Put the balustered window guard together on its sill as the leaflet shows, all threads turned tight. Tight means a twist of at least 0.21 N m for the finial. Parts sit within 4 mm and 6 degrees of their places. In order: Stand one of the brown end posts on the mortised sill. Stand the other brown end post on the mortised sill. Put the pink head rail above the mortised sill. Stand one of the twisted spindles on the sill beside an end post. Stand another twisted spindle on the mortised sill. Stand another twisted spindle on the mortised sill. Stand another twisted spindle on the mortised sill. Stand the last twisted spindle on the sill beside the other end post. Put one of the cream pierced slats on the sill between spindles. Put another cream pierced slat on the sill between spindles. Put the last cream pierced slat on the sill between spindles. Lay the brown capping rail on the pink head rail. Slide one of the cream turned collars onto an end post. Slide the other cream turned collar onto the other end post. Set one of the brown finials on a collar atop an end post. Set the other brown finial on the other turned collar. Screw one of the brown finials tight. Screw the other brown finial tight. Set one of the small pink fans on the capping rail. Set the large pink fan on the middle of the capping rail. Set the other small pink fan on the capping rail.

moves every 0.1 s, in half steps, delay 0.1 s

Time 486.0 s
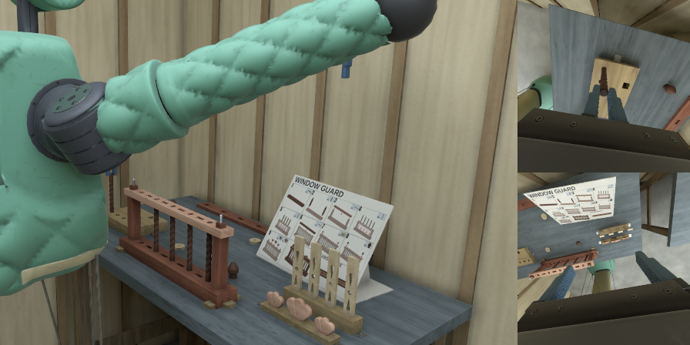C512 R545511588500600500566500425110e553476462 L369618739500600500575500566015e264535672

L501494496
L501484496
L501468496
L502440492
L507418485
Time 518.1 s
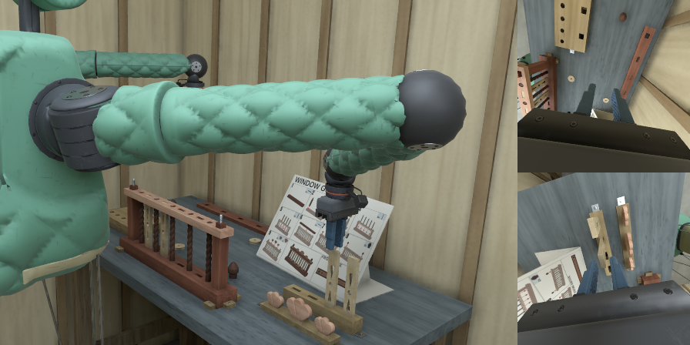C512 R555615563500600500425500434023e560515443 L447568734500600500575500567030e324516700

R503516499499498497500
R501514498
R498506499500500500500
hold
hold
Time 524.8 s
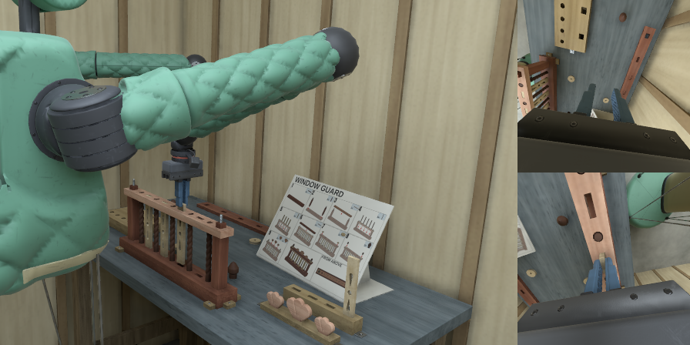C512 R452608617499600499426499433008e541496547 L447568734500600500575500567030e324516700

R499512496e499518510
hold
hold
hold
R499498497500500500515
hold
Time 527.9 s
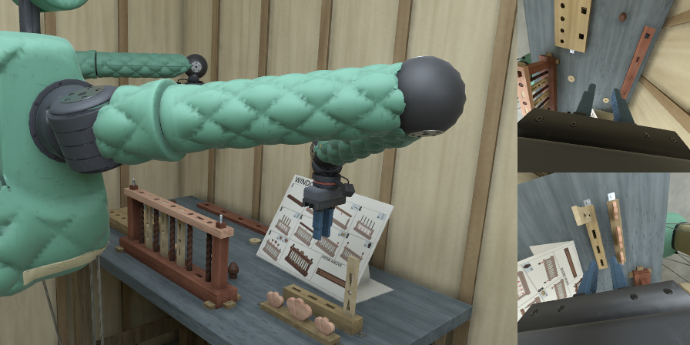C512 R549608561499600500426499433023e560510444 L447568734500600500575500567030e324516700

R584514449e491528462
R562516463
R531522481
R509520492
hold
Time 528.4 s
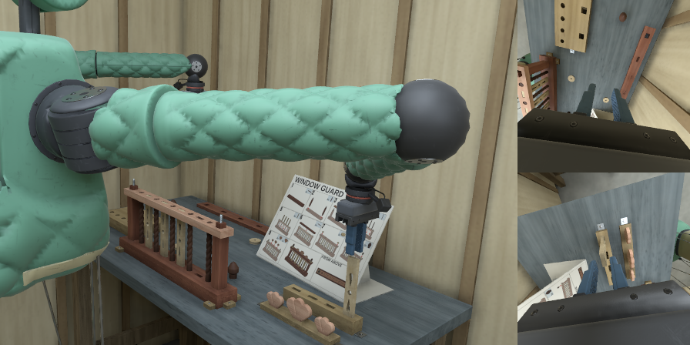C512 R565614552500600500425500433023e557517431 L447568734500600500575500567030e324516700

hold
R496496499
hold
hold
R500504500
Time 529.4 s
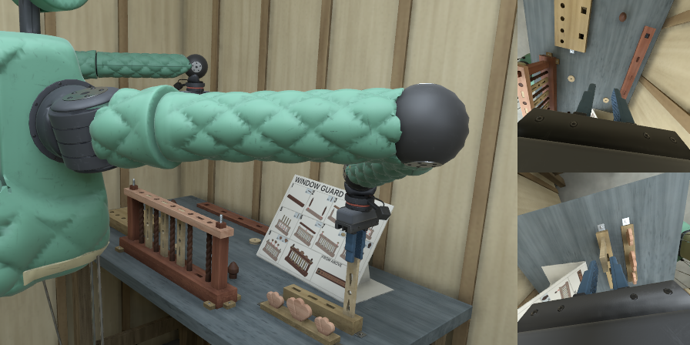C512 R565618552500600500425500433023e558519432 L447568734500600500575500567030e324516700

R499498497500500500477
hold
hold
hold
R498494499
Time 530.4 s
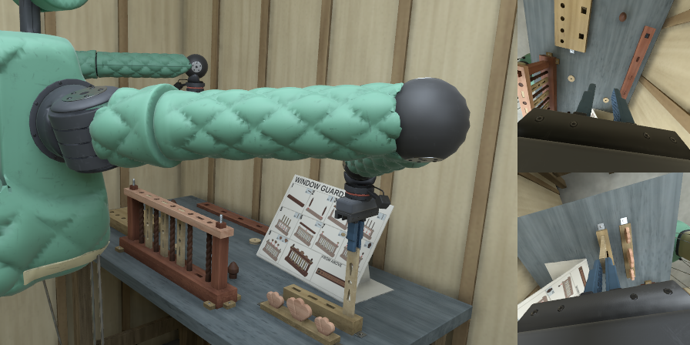C512 R564607553500600500425500433008e557515431 L447568734500600500575500567030e324516700

R431430532e509472538
R416436540e512468554
R411446541e513468559
R409448542e513468565
R411446541e512470569
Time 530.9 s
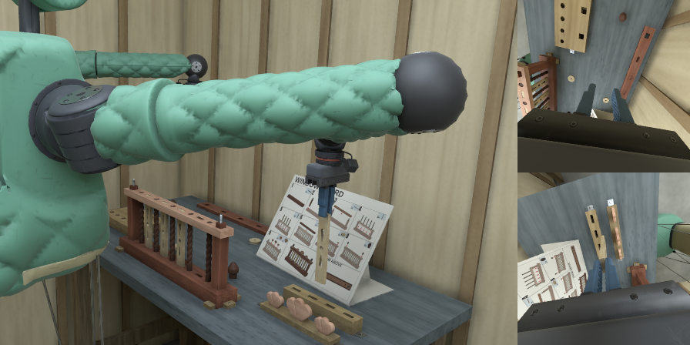C512 R545592562501600500425500433008e558508438 L447568734500600500575500567030e324516700

R409444540e510466575
R409446540e508462574
R409446540e505458575
R412446539e502460580
R409446540499498502500e500460584
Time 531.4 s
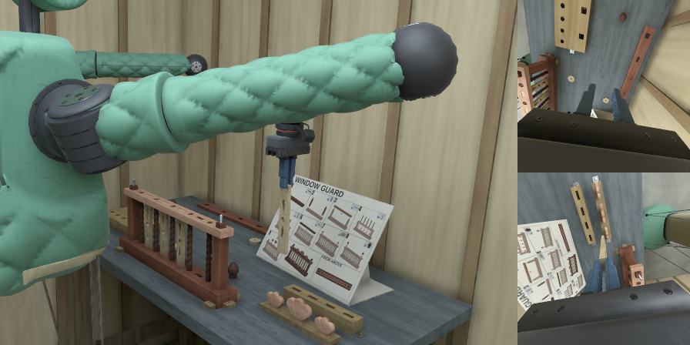C512 R520578574500600500425500433008e559497454 L447568734500600500575500567030e324516700

R414448540e496460585
R411446541e493458588
R412446539e489460587
R410448538e486462590
R410454538e481460593
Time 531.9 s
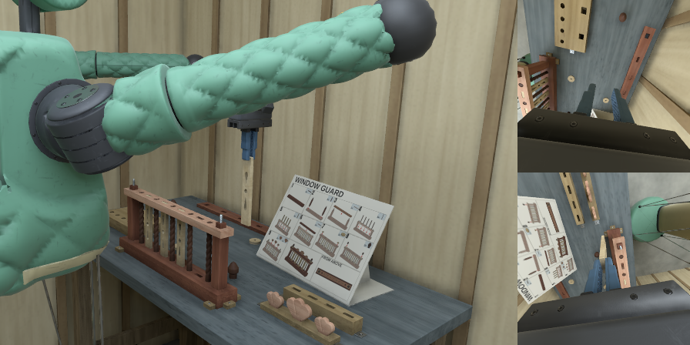C512 R496564586500600499426500433008e557484475 L447568734500600500575500567030e324516700

R407468542e478466602
R406486543e476476608
R409506540e476488608
R422516534e480498594
R452522520e489508566
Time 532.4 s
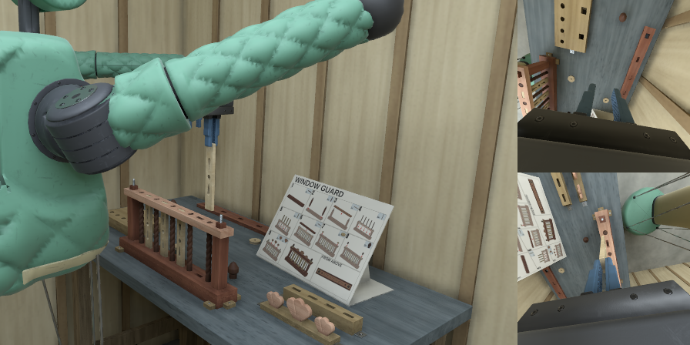C512 R471560598500600499426499433008e550474501 L447568734500600500575500567030e324516700

R481522507e499516537
R497514497e503516518
R500502494
hold
hold
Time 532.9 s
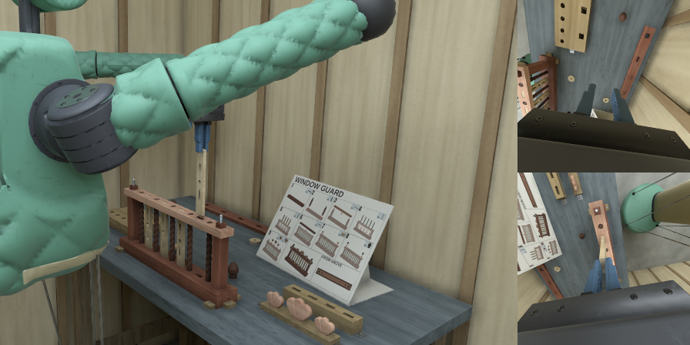C512 R467564600499600500426499433008e549475509 L447568734500600500575500566030e324516700

hold
hold
R499504496
R499512496
R501516496502498501500
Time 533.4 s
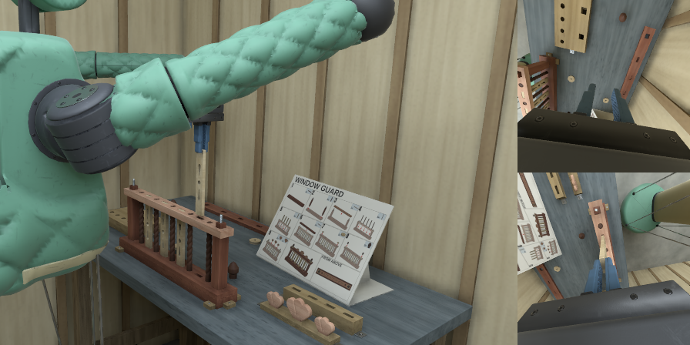C512 R467565600500600500426499433008e549475510 L447568734500600500575500567030e324516700

R501518496
R499526496
R499540497
R499558497e508534528
R499574497e508542534
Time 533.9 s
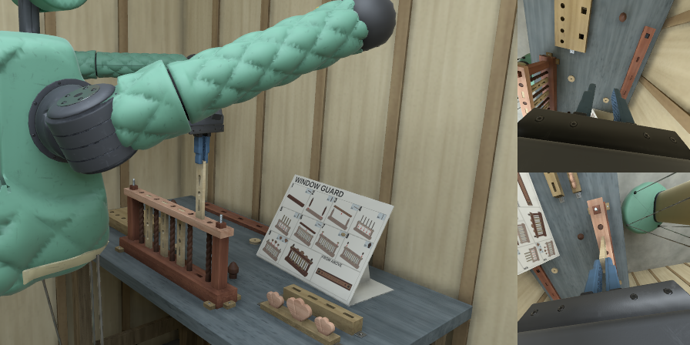C512 R467574600499600500427500432008e550479512 L447568734500600500575500567030e324516700

R499582496e507548536
R499582496e507554536
R499580496e508556534
R499580496e509558532
R501570496e505550529
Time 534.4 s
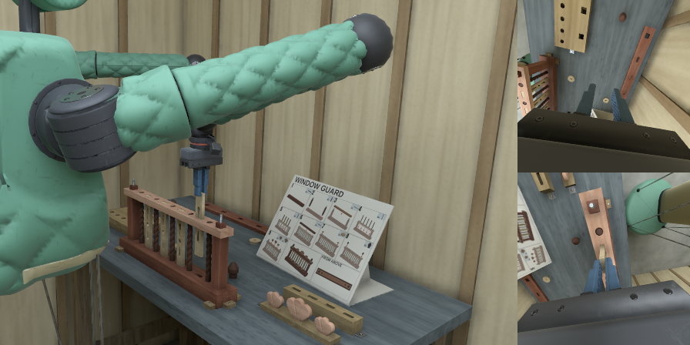C512 R467599600499600500426500432008e552493522 L447568734500600500575500567030e324516700

R499556497
R499538497
R499524496
R499516496
R499512497
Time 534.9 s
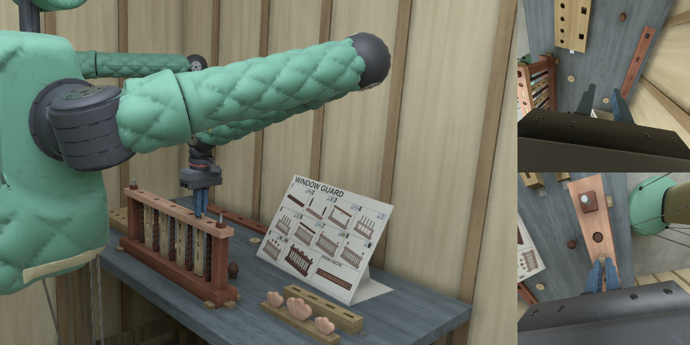C512 R467610600499600500426500432008e553499525 L447568734500600500575500567030e324516700

hold
hold
hold
R499498496500500500515 L505508497
R499496496 L514524502
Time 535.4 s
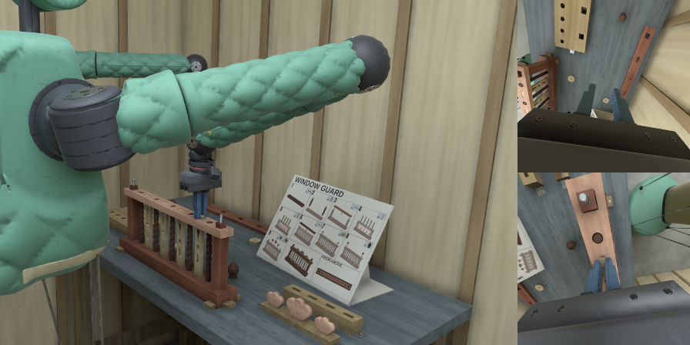C512 R467611600499600500426500432008e553500526 L447568734500600500575500567030e324516700

R501488498 L527546507
R505474497 L538568512e560516511
R516458495e503478478 L546582515
R534442492e507470458 L550590514501500498540
R554434490e514472437 L552594515
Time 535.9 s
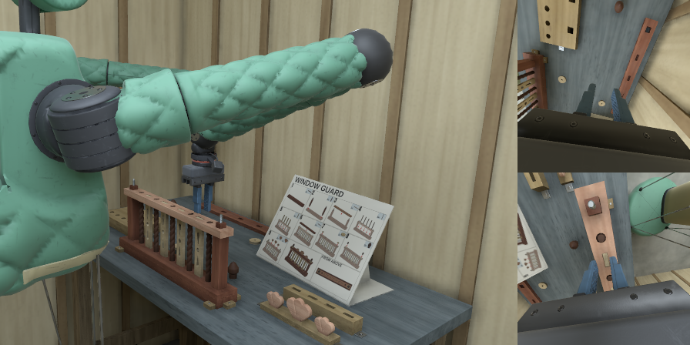C512 R469604600499600500427500432023e553497522 L457586738500600500575500566030e333519701

R569438487e516480425 L550594516
R580436486500502500500 L551594516502502501500
R582436486 L551594516
R580438488 L551592516
R580438488 L551594518501500498500e592554496
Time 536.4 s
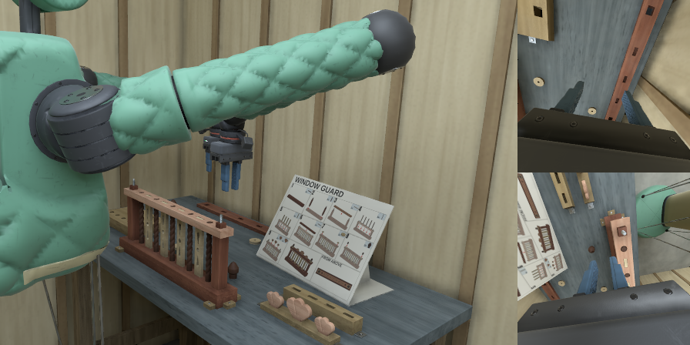C512 R492586597499600500426500433023e557489496 L472615744499600500575501566070e354531703

R576440486 L549592518e592552494
R578436487 L549596518e599556487
R569446487 L550596516
R562448490 L553586517
R543470491 L548590515
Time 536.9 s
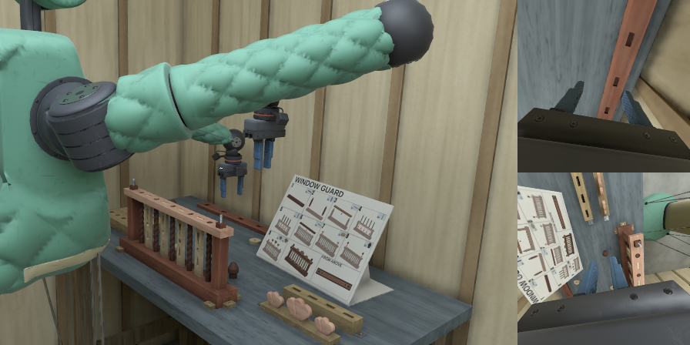C512 R510572594499600500426500433023e558485482 L485639749500600499575501566070e371541701

R525480493 L541576515
R509488497 L529556509e580550473
L517530505
R497496497 L508508502
hold
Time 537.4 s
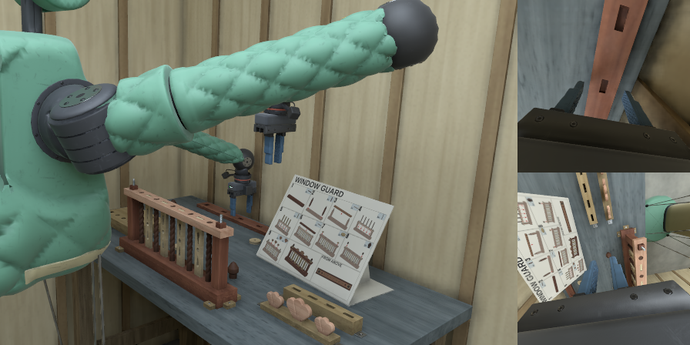C512 R515569594499600500426500433023e558486477 L493656752500600499575500566070e387554697

hold
hold
R501498498 L499504497
L499512497
L499520497
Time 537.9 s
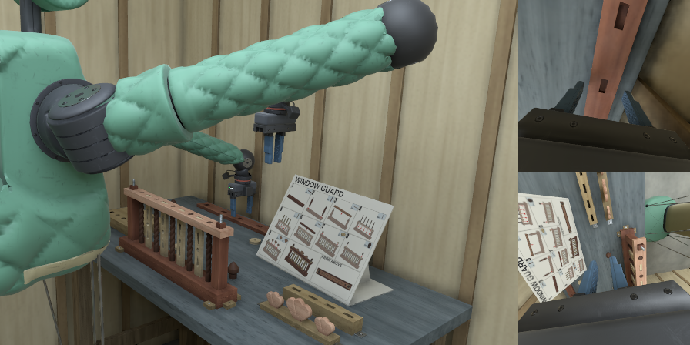C512 R515569593499600500426500433023e558486477 L494657752500600500575500566070e387554696

L497526497
L497524497
L497514497
L499502497
L499498497
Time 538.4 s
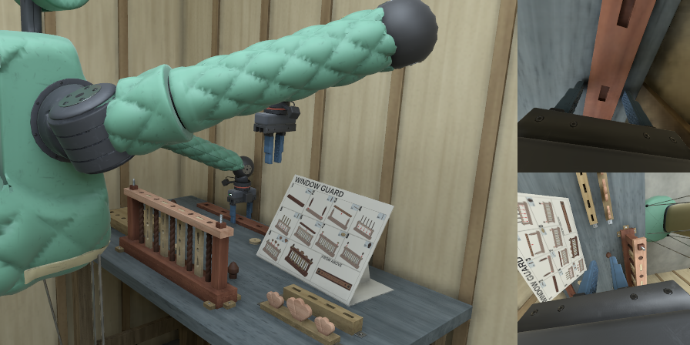C512 R515569594499600500426500433023e558486477 L493663752500600500575500566070e389558695

hold
L499496497500502500460
L499496497500502500460
L499496497502500501460
L499496497502500501460
L499494497500500500490
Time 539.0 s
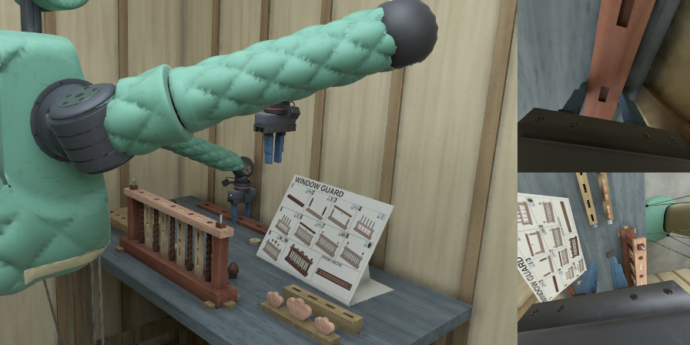C512 R515569593499600500426500433023e558486477 L493663752500600500576500565056e389558695

L499482497500500500490
L499466496500500500490
L497438491e504476501
Re500500515 L493412483e493460508
L488394477e482456511
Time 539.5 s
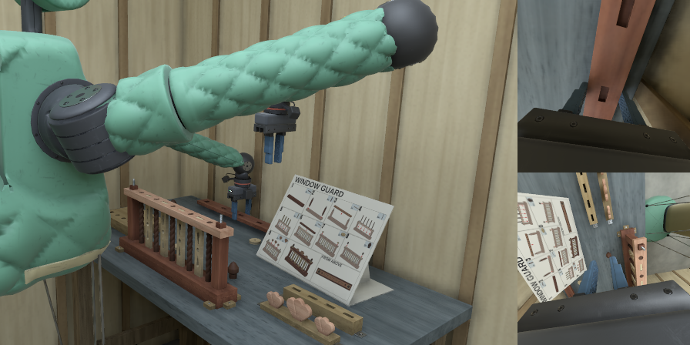C512 R515569594499600500426500433023e558486477 L493657751500600500576500565056e386554696

L488388471e484450510
L489388469
L493382470
L491390470e486462504
L490388472e491454503
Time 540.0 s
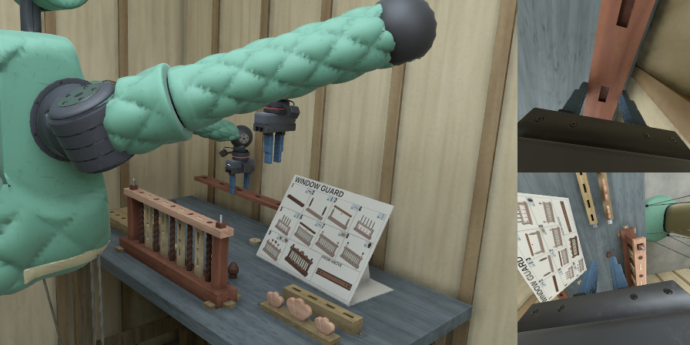C512 R515569593500600500426500433023e557485477 L490629744500600500576500565056e375539701

L488384471e491456501
L491384470e492460499
L488390465e496462499
L486398458e494464498
L475428433e481474500
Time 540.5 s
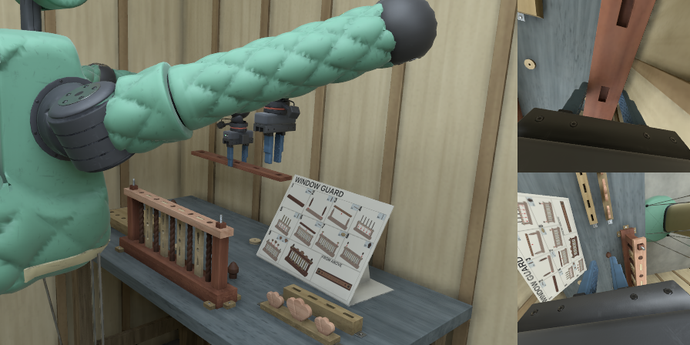C512 R515569594500600500426500433023e557485477 L488600737500600500576500565056e366525702

L465466411
L462490395500500500500
L461498393e472504502
L461498393e477502501
L461500393e481502500
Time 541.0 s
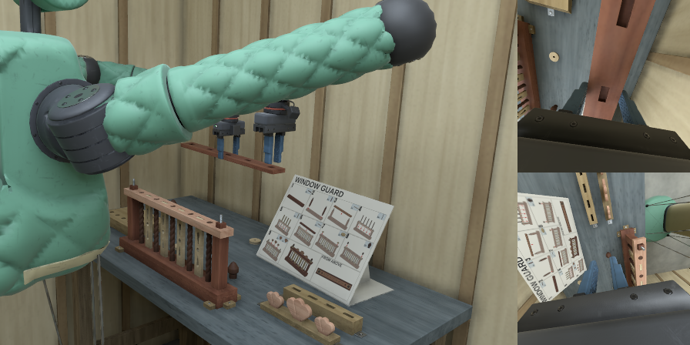C512 R515569593499600500426500433023e557485477 L479592714500600501576499566056e352520703

L460502390e481504500
L461500393e487506500
L459500392497498501500e487502500
L459500392
L461500393500500500500
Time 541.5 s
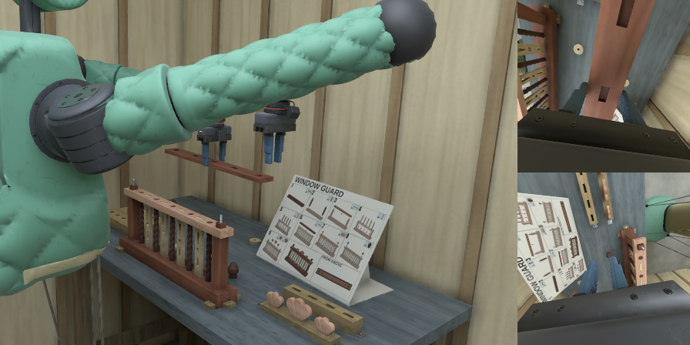C512 R515569593499600500426500433023e557485477 L468593686500600500575500566056e343519702

L461500393
L461502393e504502501
L461502393e510498501
L461500393e516500501
L461500393e525502500
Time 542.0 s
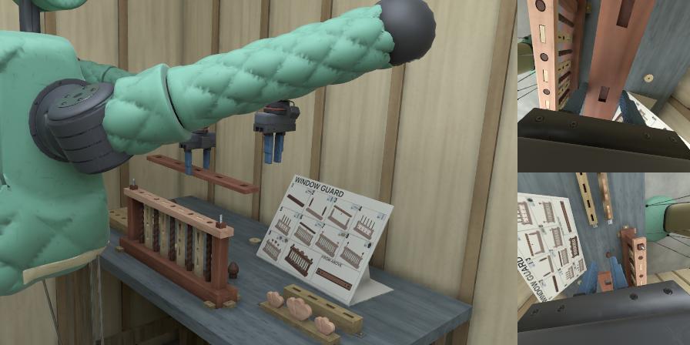C512 R515569594499600500426500433023e557485477 L457594658501600501575499566056e340519702

L461500393e529504501
L463500394e533504502
L466506403e537504501
L468512416e537508501
L480516450e527512502
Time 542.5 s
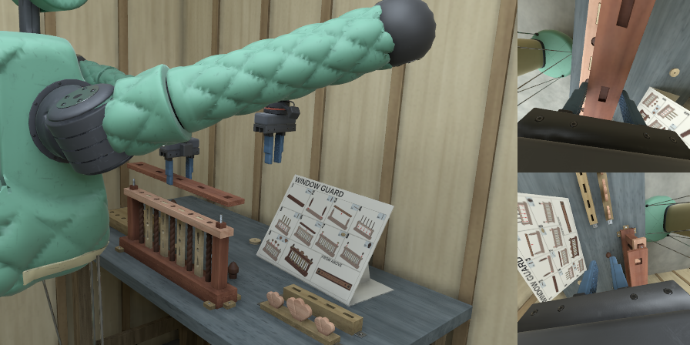C512 R515569593499600500426500433023e557485477 L447596631501600501575499566056e346519703

L493520477e521516500
L498514493e513514500
L499502497e506504500
hold
hold
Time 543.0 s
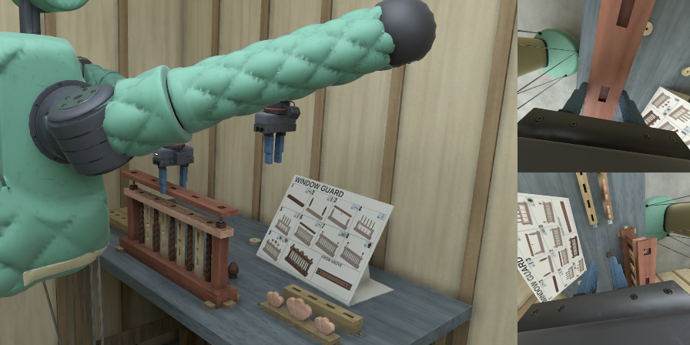C512 R515569594499600500426500433023e557485477 L445600624500600500575500566056e349521703

L499504497500498500500
L498514499
L498524499500500500500
L499526497
L499520497
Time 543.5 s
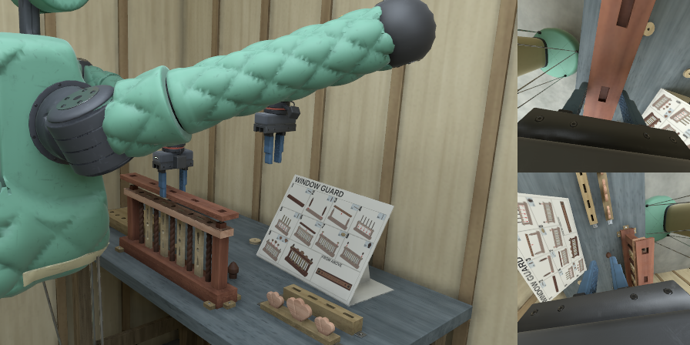C512 R515569593499600500426500433023e557485477 L444604625500600500575500567056e349523703

L499512497
L499510497
L499510497
L499510497
L499510497
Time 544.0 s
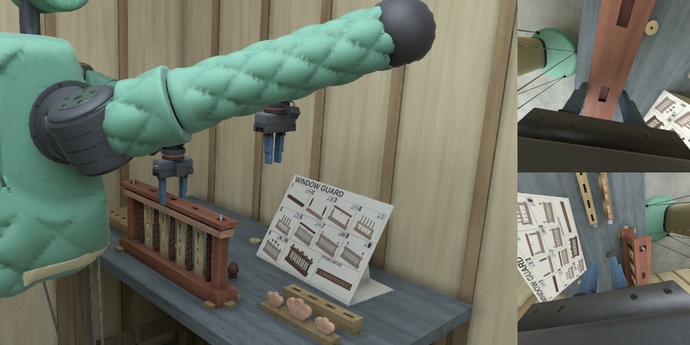C512 R515569593499600500426500433023e557485477 L444609625500600500575500566056e350526703

hold
hold
L499498497
hold
Le511486499
Le515464499
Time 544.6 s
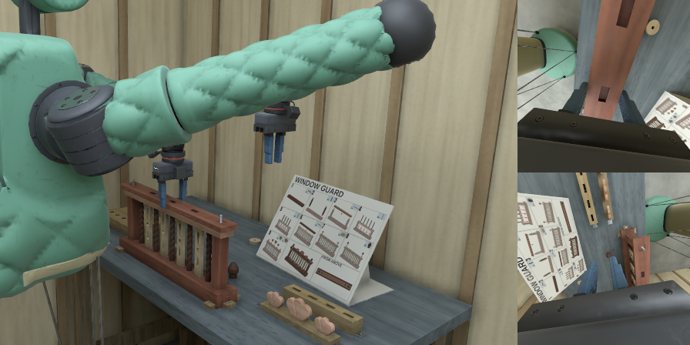C512 R515569593499600500426500433023e557485477 L444610625500600500575500566056e350527703

Le520454496
Le523452493
Le525446493
Le528446492
Le528446490
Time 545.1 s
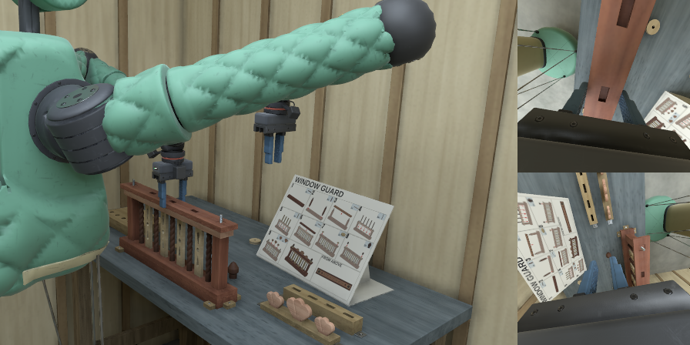C512 R515568593499600500426500433023e557485477 L444610624501600499575500566056e354515702

Le529446488
Le532444485
Le535444484
Le538444481
Le530458486
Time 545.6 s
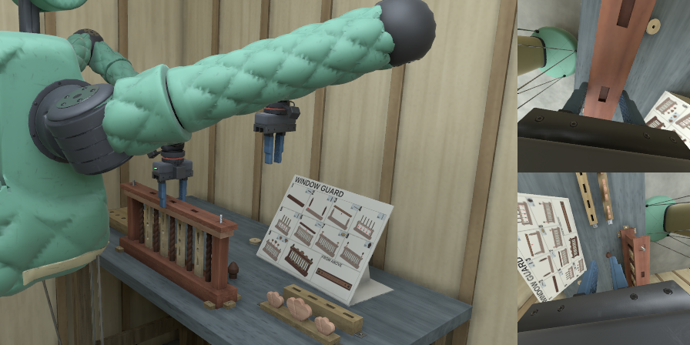C512 R515569593499600500426500433023e557485477 L444610624501600499575500567056e360496698

hold
hold
R498498499 L498498499502500501514
R497502510
R495510522
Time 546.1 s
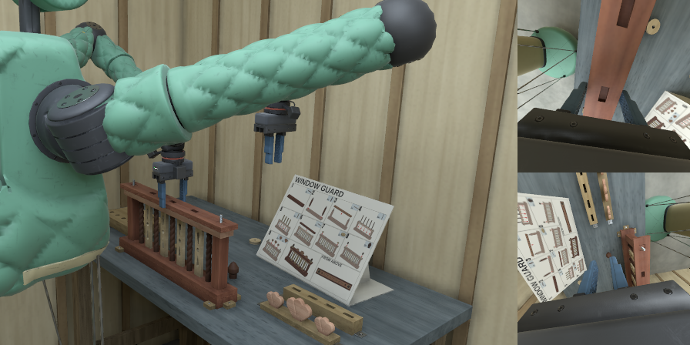C512 R515569594499600500426500433023e557485478 L444610624501600500575500567070e361494697

R495524542 L499486497e496516505
R494538563 L499472502e477532512
R491546579 L497456522e447544515
R491548587501502498500 L495450547e432530510
R490552591 L493466575e425522505
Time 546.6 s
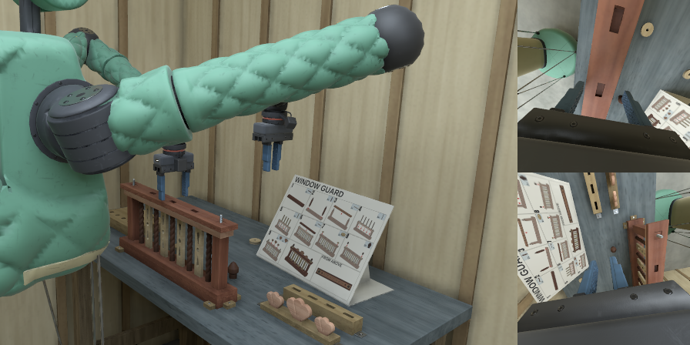C512 R514578610499600500426499433023e557488493 L445604628500600500575500567070e355499699

R490552591501500498540 L494486599500500500494e425520503
R491552587500500500540 L494500605e434522502
R493552588502500501540 L497506606e444544503
R495552587503500499538 L499530594e458560507
R495552587 L496556578
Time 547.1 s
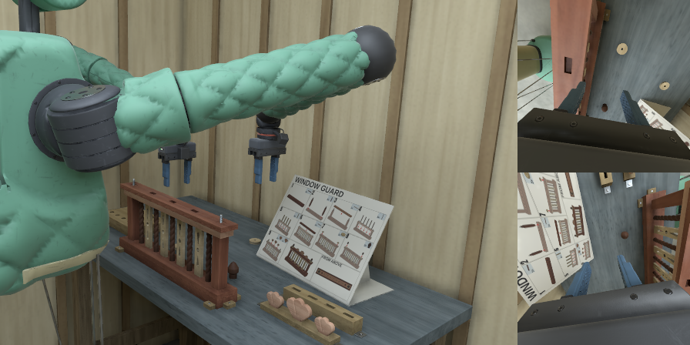C512 R512593635500600499425499434059e554496520 L443603655500600499575500567064e334506700

R495550589 L497578554
R495550587 L498596533
R493552588 L501606523e532544510
R493550588 L500604521e539542508
R493550588 L498602520e537544508
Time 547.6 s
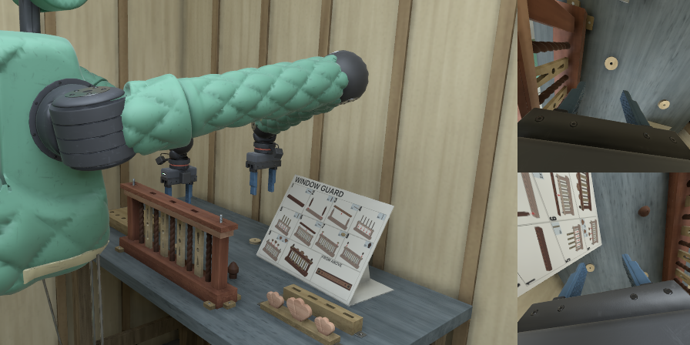C512 R510608660500600499425499434064e546508543 L443628668500600499575500566064e332519701

R493554588 L497604522e536548507
R495558580 L500594521e538546506
R495568574 L499582516e534544505
R497578562 L499560510e522544505
R495588547e470558541 L499534504e504548499
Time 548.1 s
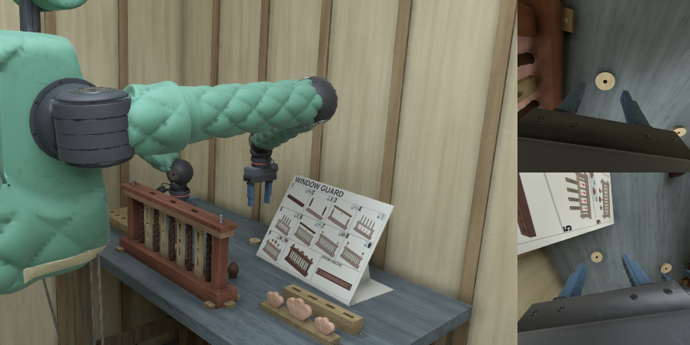C512 R508626683500600499425499434064e534523564 L443654674500600500575500567064e339529703

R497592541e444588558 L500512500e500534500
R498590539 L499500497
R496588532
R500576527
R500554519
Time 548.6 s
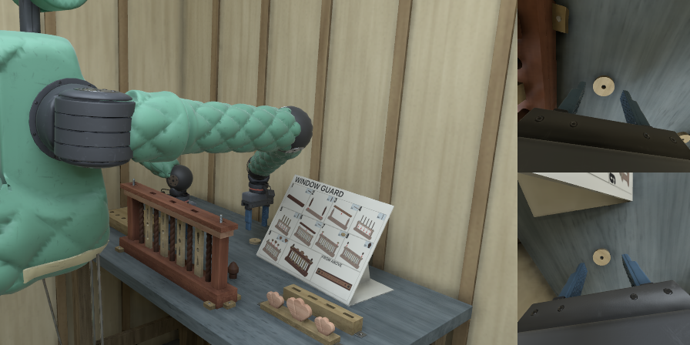C512 R507653695500600499425499434064e520546578 L443657675500600500575500567064e338535703

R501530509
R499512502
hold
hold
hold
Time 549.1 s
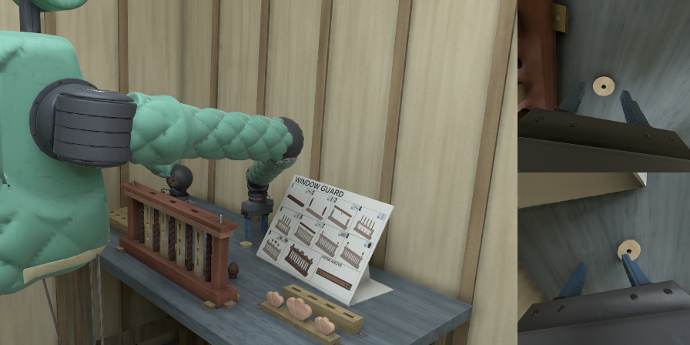C512 R507658696500600499425500434064e517550580 L443657675500600500575500567064e338535703

hold
R491496489
R481496475
R467494458
R456494448
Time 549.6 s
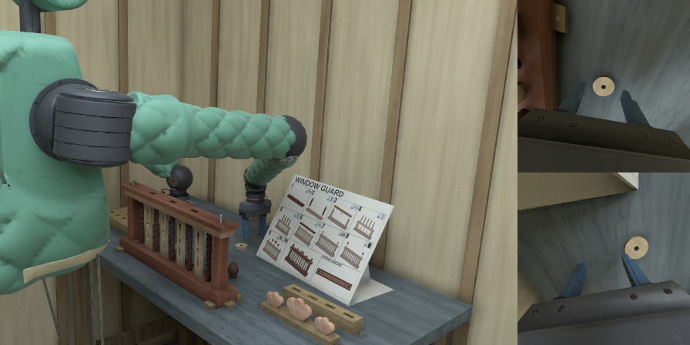C512 R505658693500600500425500434064e519549579 L443657675500600500575500567064e338535703

R462494454
R474496469
R487498483
hold
hold
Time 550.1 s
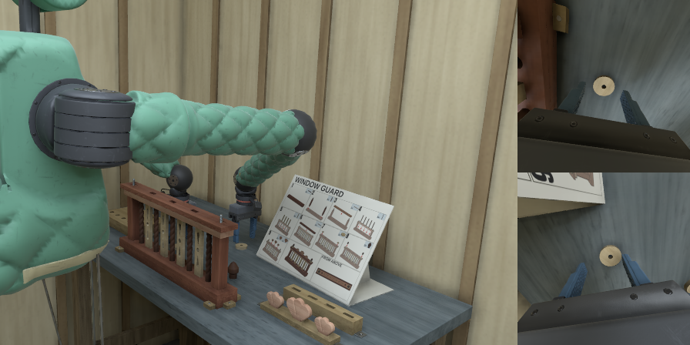C512 R497657685500600500425500433064e524544574 L442657675500600500575500567064e338535703

hold
hold
hold
R499494496
hold
hold
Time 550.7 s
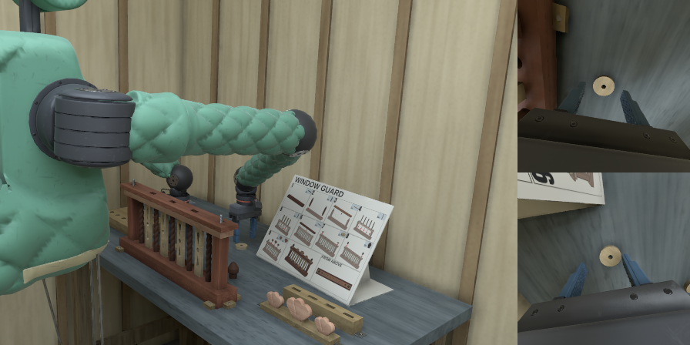C512 R497657685500600500425500434064e525544574 L443657675500600500575500567064e338535703

R501496498
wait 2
R494496492502498501500
R492496487
R490496484
R490498486
